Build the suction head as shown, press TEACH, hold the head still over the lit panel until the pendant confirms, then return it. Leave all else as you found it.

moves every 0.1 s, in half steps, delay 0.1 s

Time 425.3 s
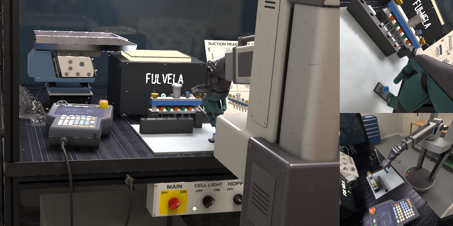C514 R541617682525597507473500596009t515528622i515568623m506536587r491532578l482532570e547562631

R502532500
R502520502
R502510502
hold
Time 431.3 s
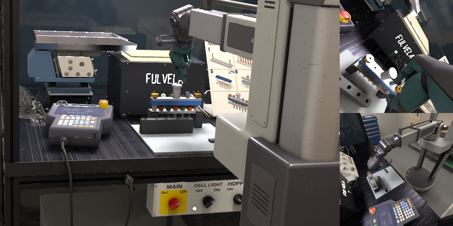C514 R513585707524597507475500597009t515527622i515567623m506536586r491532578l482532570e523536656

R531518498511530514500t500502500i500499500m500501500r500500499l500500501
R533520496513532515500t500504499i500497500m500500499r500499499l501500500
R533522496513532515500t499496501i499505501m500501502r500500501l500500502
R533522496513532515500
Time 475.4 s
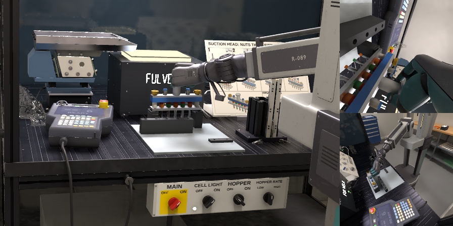C514 R510594721477539589403499475002t515530622i516562622m507533570r492529564l483531557e564564667

R502504500
R502506500500500502500
R502506500
R502506500
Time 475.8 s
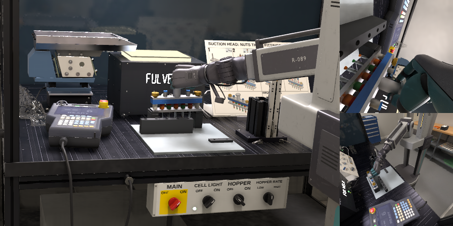C514 R511596721477539589403499476002t514530622i516562622m507533570r492529564l483531557e564566667

R502504500
R502504500
R502498500
hold
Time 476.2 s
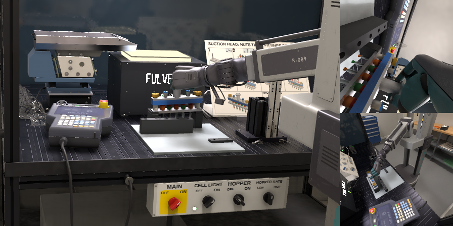C514 R511597721477539589403498476002t513530621i516563622m507533570r492529564l483531557e564567667

hold
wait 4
R502496500
R500494500t507540476
hold
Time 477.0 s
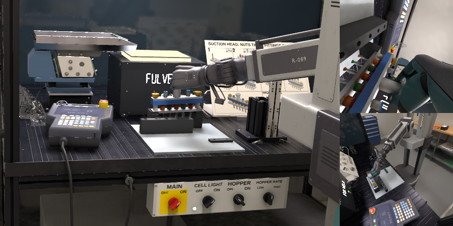C514 R511596721477539589403499476002t513530621i516563622m507533570r492529564l483531557e565566667

R498494500
R498496500
R498498500
hold
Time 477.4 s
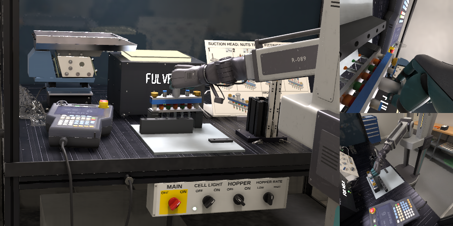C514 R510596721477539589403499476002t514530622i516562622m507533570r492529564l483531557e564566667

hold
hold
R502498502
R502500502
R504504501
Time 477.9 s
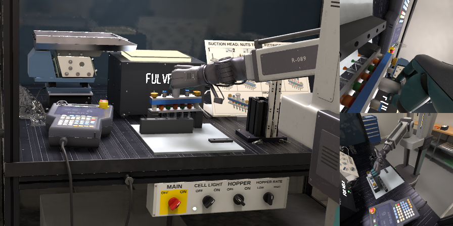C514 R510596721477539589403499476003t514530622i516562622m507533570r492529564l483531557e564566667

R504504501
R504502501
R502504500
hold
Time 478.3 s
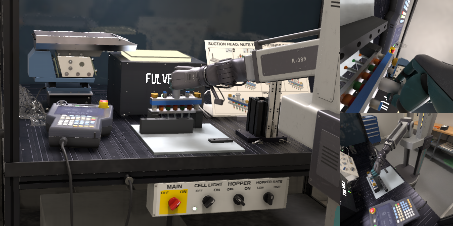C514 R510597721477539589403499476003t515530622i516562622m507533570r492529564l483531557e564567667

hold
Rt506542476i508460479
hold
hold
R502498500
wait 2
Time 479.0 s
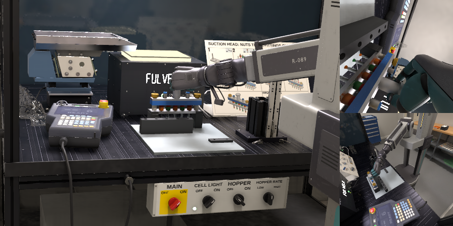C514 R510597721477539589403499476003t515529622i516562622m507533570r492529564l483531557e564567667

hold
R502498500
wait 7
R502500502t504536482i506467485
R502502502t501515495i502487496r500500499l501500500
R502504500t500499500i500501500r500500499l499500500
Rr499500500l500500501
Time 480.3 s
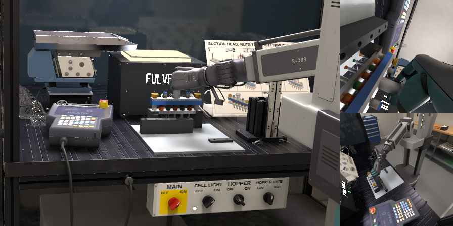C514 R510597721477539589403499476004t515529622i516563622m507533570r492529564l483531556e564567667

Rt501499500r499500500l500500501
Ri500499500r500500501l501500500
Rt501498499i500502500r501500500
Rt501495499i500506500m500500503r500500503l500500503
Rt500493499i499511500m500501510r499501507l500499506
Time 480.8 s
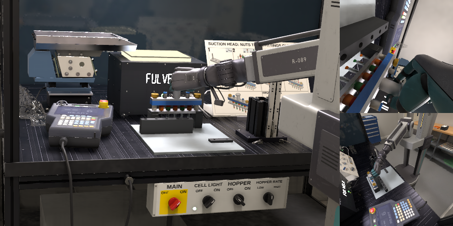C514 R510598721477539589403499476008t515526622i516565623m507533570r492529565l483531557e564568667

Rt500496500i499508500m500501507r499501505l499501507
Rm499503510l500500507
R502496502t500496501i500505501m499502507r500501503l500502508
R502494500t500495501m499502507r500501503
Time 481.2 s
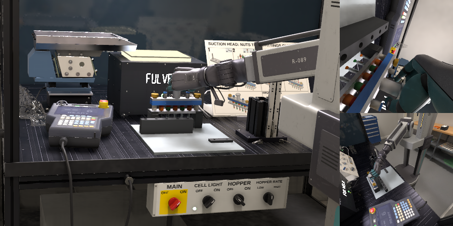C514 R510598721477539589403499476018t515520621i515574623m507534579r492530571l482531563e564568667

Ri500504500m500501504r500501503l500502505
Rt500498500m500501503r500501503
hold
Rr500500502
hold
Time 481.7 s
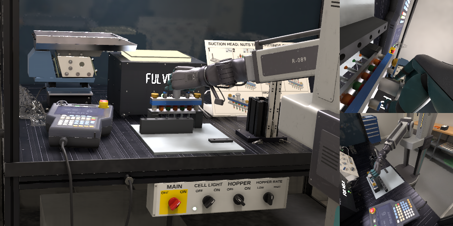C514 R510597721477539589403499476027t515516622i515579623m506536587r492531578l482533570e564567667

hold
R502492502498500500500
R502482502494500497500
R502474502491500496500
R502468502488500498500
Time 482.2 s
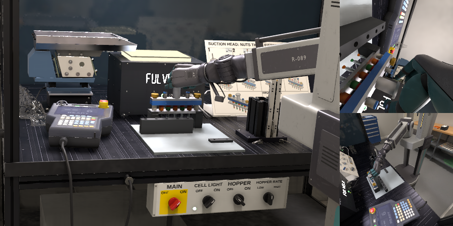C514 R510595721478541588403499476027t515516622i515579623m506536587r492531578l482533570e564565667

R501464504484500497500
R501462506479500494500
R502462509471500490500
R502462511465504491500
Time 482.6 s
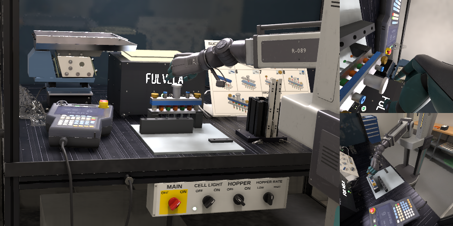C514 R510587721479553582403500475027t515516622i515579623m506536587r492531578l482533570e563555670

R500468508466512495500
R499478506469522500500
R497482504473526505500
R497482504473528505500
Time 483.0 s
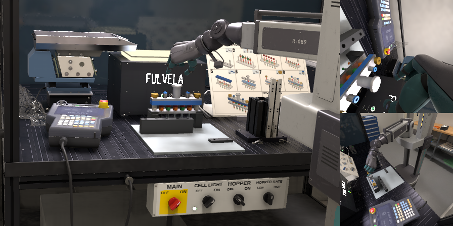C514 R510582722488572569401497486027t515516622i515579623m506536587r492531578l482533570e560544675

R499484504473528505500
R497482504473528505500
R497482504473526503500
R497482504473526503500
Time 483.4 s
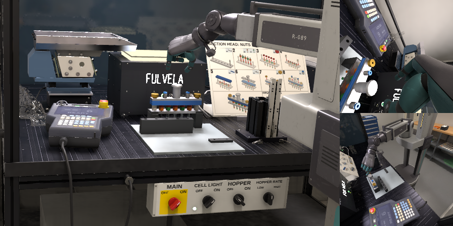C514 R509579721498584555401493507027t515516622i515579623m506536587r492531578l482533570e556538677

R499484506473526505500
R499484506473528505500
R499484504471528503500
R497484504473526503500
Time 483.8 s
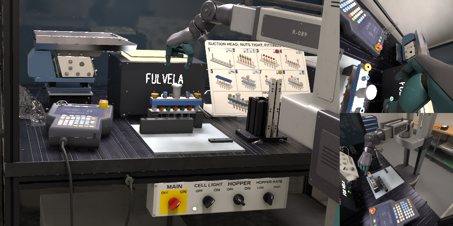C514 R509576721504593536404493528027t515516622i515579623m506536587r492531578l482533570e552532680

R499484506473526503500
R501486506475524503500
R499490504481518502500
R500492502487512502500
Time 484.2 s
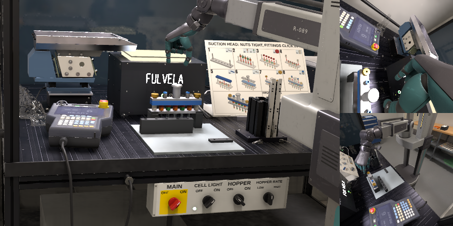C514 R509573721507598517411498546027t515516622i515579623m506536587r492531578l482533570e548526685

R502496502494506501500
R502498502
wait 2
Ri500497500
Rt508504501i500504500m500501503
Rt532520498i501528494m499514520r499503509l500501504
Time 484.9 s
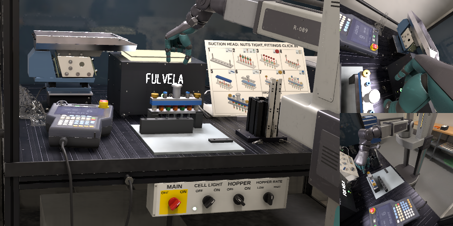C514 R508572721507599513413500549027t515516622i515579623m506536587r492531578l482533570e548525686

Rt550542485i503548483m497558536r495531534l496509518
Rt545560468i508552472m498595519r492580534l485544532
Rt515566456i508536474m499591494r493594511l482574517
Rt489552464i508516485r496578482l483575491
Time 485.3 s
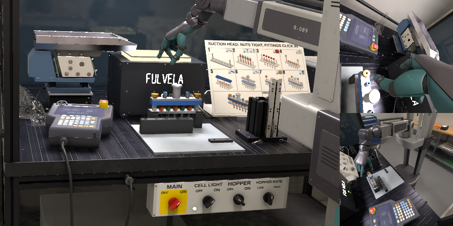C514 R508572721507599513413500549038t566553610i519623609m504588624r487561613l479544590e547525686

Rt488527480i505505494m501520486l488546479
Rt490509495i500495505m501502498r499513489
Rt495491507i493472522m500475515r500492507l499502499
Rt491477512i491441529m499430516r502453522l502479515
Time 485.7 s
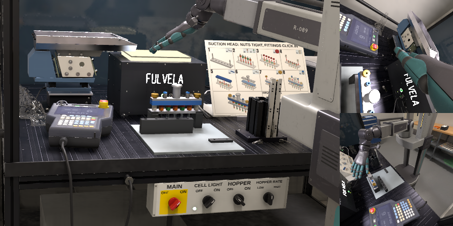C514 R508572721507599513413500549024t560602575i526638595m504643604r483638596l461618583e548525686

Rt482463510i494422519m501411494r506410505l510440516
Rt471456499i498439504m502423469r507411478l517422493
Rt473464494i501468497m498461469r507441462l515439475
Rt483480496i500493498m499485483l512472475
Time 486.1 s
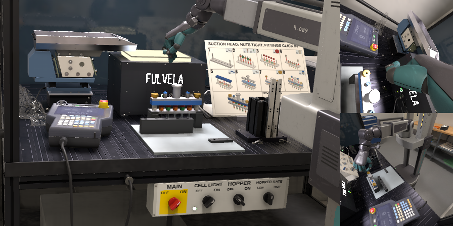C514 R508572721507599513413500549000t540568586i518558622m507554609r488554608l468562600e548525686

Rt493492497i500497499m501496495l507494489
Rt498498499i500496499m501496495r500498495l503497494
Rt498498499i500496499r500499497l502498495 B500504500
Rt498498499i500499500l501499497 B500512500
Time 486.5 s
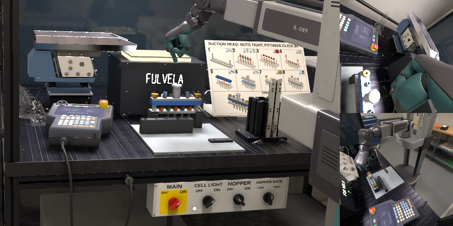C514 R508572721507599513413500549000t524547582i518550619m506538590r491532580l480534575e548525686

Rl501500498 B501523500
Rt499500499l500500499 B501533500
Rt499500499 B501543500
B502550499
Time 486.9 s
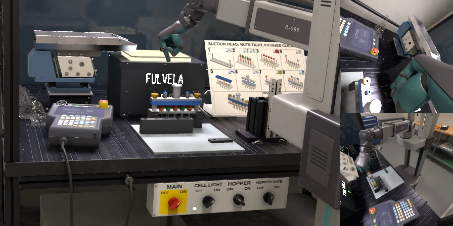C514 R500572719507599513413500549000t522545581i518550619m506536587r491531578l480532571e539525684

B502556499
B502559500
B502560500
B502559499
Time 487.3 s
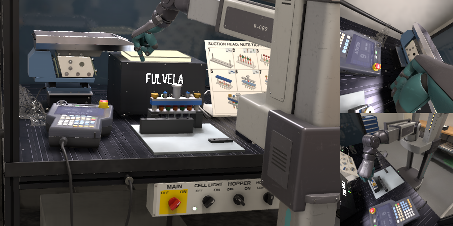C514 R478572713507599513413500549000t521545580i518550619m506536587r491531578l480532571e517525678

B502556499
B502550500
B501543500
B501533499
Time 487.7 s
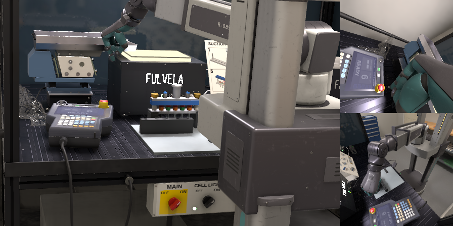C514 R455573707507599513413500549000t521545580i518550619m506536587r491531578l480532571e495525672

B501523500
B500512500
hold
hold
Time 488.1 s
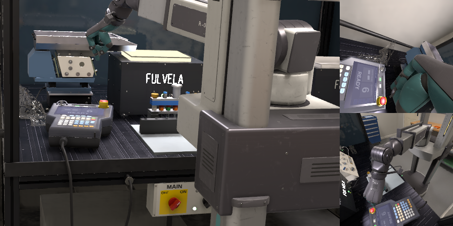C514 R445573705507599513413500549000t521545580i518550619m506536587r491531578l480532571e485525670

hold
hold
R498512489500508502500
R500524478497518504500
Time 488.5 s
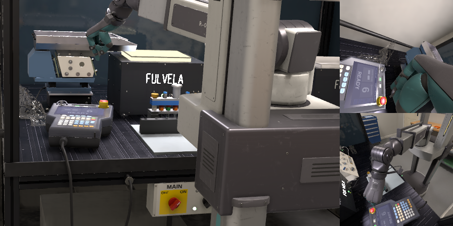C514 R445572705507599513413500549000t521545580i518550619m506536587r491531578l480532571e484525670

R499536465495528503500
R498544459495532503500
R497550455497534506500
R497550453497536506500
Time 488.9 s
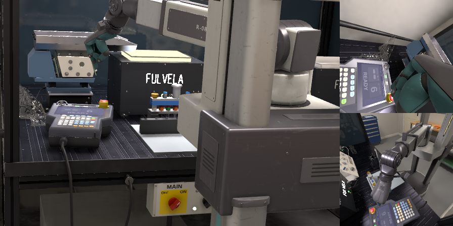C514 R445580698507599509423499564000t521545580i518550619m506536587r491531578l480532571e483531661

R497550453495538505500
R495550454495536505500
R495550454495536505500
R497548453495536505500
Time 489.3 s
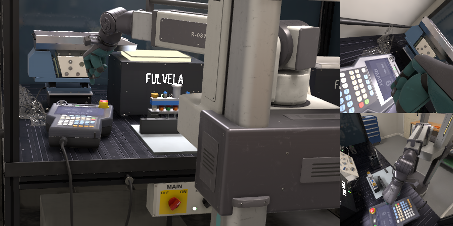C514 R444590687504600505443498582000t521545580i518550619m506536587r491531578l480532571e480540649

R497546455495536505500
R498544459495532503500
R498534469497526504500
R498524479498518502500
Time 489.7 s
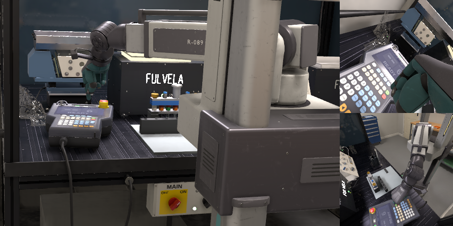C514 R443600677501600501465500594000t521545580i518550619m506536587r491531578l480532571e476548638

R500512490
hold
hold
hold
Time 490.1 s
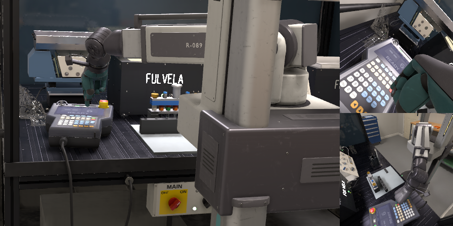C514 R442604674500600500473500596000t521545580i518550619m506536587r491531578l480532571e474550635

hold
hold
R500500502
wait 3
R502518502
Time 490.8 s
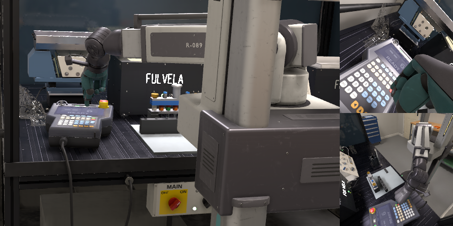C514 R442604674500600500473500596000t521545580i518550619m506536587r491531578l480532571e474550635

R502534502
R502540502
R502538500
R502528500
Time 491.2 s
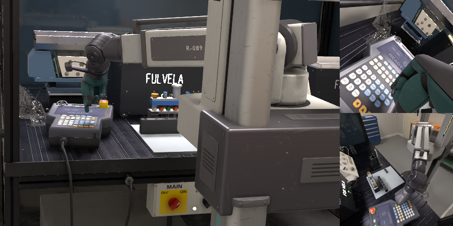C514 R442609674500600500473500596000t521545580i518550619m506536587r491531578l480532571e474555635

R502518502
R502508502
hold
R502500502
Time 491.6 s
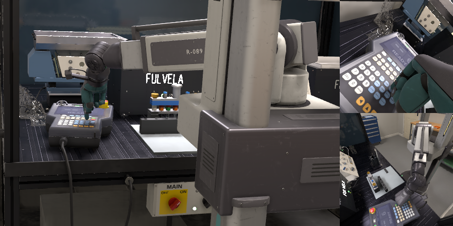C514 R442614674500600500473500596000t521545580i518550619m506536587r491531578l480532571e474559635

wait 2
R502502502
R504506503
R504508503
R502506502
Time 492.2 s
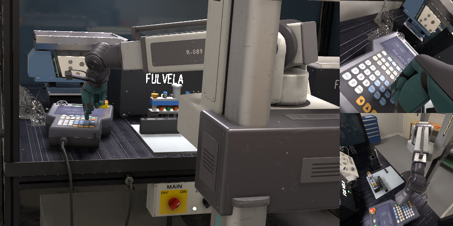C514 R442614674500600500473500596000t521545580i518550619m506536587r491531578l480532571e474559635

R500506502
R502508502
R502500502
hold
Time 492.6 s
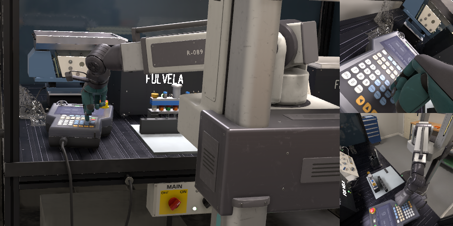C514 R443615674500600500473500596000t521545580i518549619m506536587r491531578l480532571e474560636

Ri500501500
hold
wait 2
R500490500i500501500
R500480500
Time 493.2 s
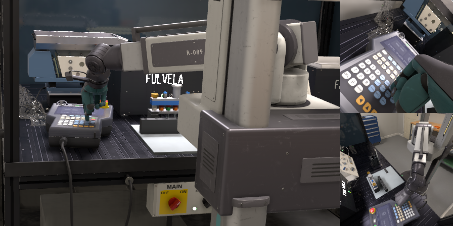C514 R443615674500600500473500596000t521545580i518549619m506536587r491531578l480532571e474560636

R502478502
R502482502500502502500
R502490502
R500496502500500500500
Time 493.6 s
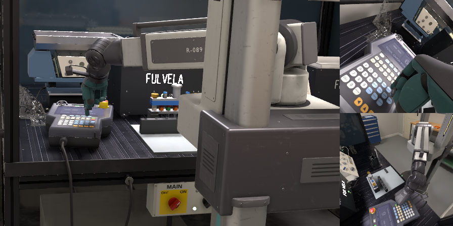C514 R442611674500600500474500596000t521545580i518550619m506536587r491531578l480532571e474556635

hold
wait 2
Rt499501504i499508502m500502503
Rt497490526i500524504m499512518
Rt495466540i502541502m499539534l501500500
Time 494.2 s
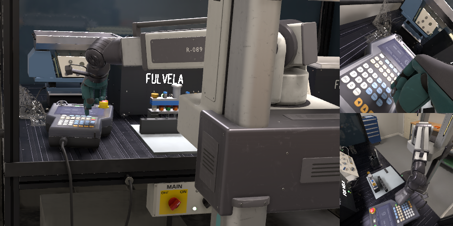C514 R442611674500600500473500596000t521545581i518552620m506536587r491531578l480532571e474556635

Rt494448535i505543498m498560532
Rt497457517i505529496m501555517l502500500
Rt499476503i505515496m502528504l501500500
R502500502t500489499m502514499
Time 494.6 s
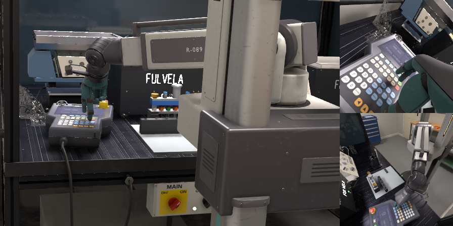C514 R442611674500600500473500596079t515501623i521598621m504591624r491531578l481532571e474556635

hold
R505498505t499500500i500498501m500500499
R518484514t499506500i500495502m500494500
R532466527t500510500i500492503m500490500
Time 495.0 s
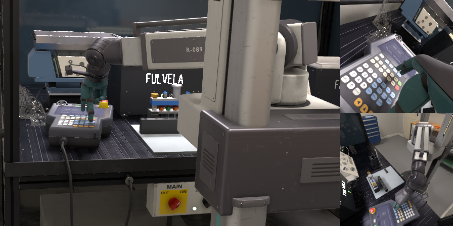C514 R443611674500600500473500596093t515491622i524603619m506604623r491531578l481532571e475556635

R550448538t500511500i500490503m500489500
R562440549t500511500i500489502m500489500
R571440555t500511500i500489502m500489500
R574446559500500500500t500510500i500489501m500489500
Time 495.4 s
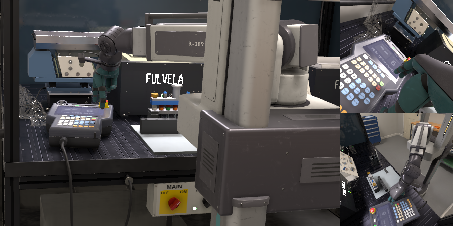C514 R452601681500600500473500596073t515503622i524592622m506591623r491531578l481532571e483548641

R580456562t500508500i500495500m500494500
R582464563t500506500i500495500m500495500
R583474563t500505500i500499500m500496500
R585480563t500499500i500498500
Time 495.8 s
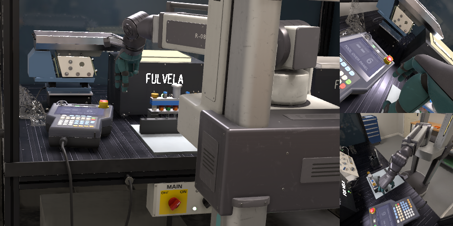C514 R468591693500600500473500596052t515514622i524582623m506581623r491531578l481532571e497540650

R587484566t500500499
R587484566t500501500
R587484566i500499500
R587486564500500500500t500499500i500502500
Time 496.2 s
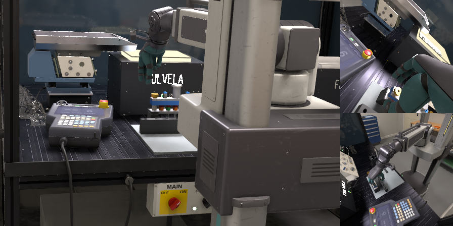C514 R486587707500600500473500596048t515515622i524580623m506578623r491531578l481532571e511537661

R588494560t500506499i500498500m500496499r500500499l501500499
R584502551t499500500i500501500m500500499r500501500l501500500
R565510535t500501500i500498500m500501500r500500501
R543516519i500502500m500501500r500500501
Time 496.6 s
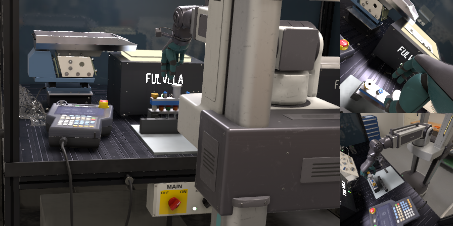C514 R505585719499600499473500596044t515519622i524579623m506576623r491531578l481532570e526536671

R521512508t501508498i499497499m500496499r500499498l501500498
Rt501516496i499493499m500491498r500499496l502499496
Rt500498500i500498500m500502500r500500499l501501500
Rr500500501l500501502
